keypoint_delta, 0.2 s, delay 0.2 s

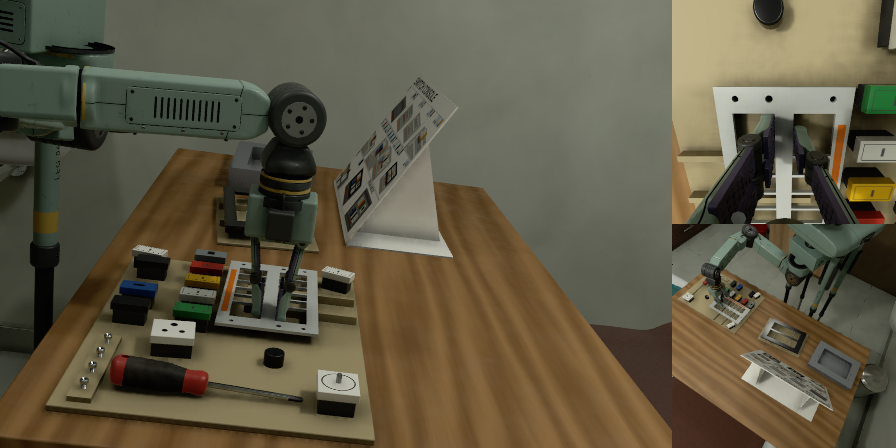R -26 417 981, 0 100 0, -100 0 -3, 18. Base. Camera 454, 4 29 96, 99 -14 0

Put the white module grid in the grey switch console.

R500491500490500500510500500 B500500500
